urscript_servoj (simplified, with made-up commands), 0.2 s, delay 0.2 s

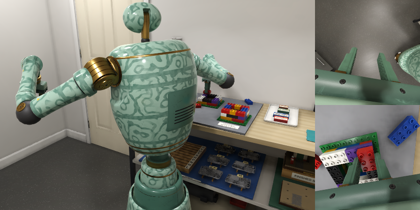R joints -37 48 67 99 114 -134 5, 174 -657 85, 0 0 -100, 24 -97 0, 30. L joints 51 48 -22 106 111 -140 41, 519 356 167, 26 0 -97, -64 -74 -17, 45. Torso joints 308. Base. Camera -722 719 571, 67 -66 -35, -70 -71 -1
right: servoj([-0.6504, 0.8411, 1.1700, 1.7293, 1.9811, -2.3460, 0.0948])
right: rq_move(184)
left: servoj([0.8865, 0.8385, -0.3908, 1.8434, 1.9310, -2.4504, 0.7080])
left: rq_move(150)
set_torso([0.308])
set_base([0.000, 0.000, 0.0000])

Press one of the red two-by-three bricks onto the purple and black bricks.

right: servoj([-0.6338, 0.8371, 1.1573, 1.7209, 1.9641, -2.3418, 0.0837])
right: rq_move(254)
left: servoj([0.8869, 0.8388, -0.3913, 1.8440, 1.9319, -2.4508, 0.7090])
set_base([0.000, 0.000, 0.0005])
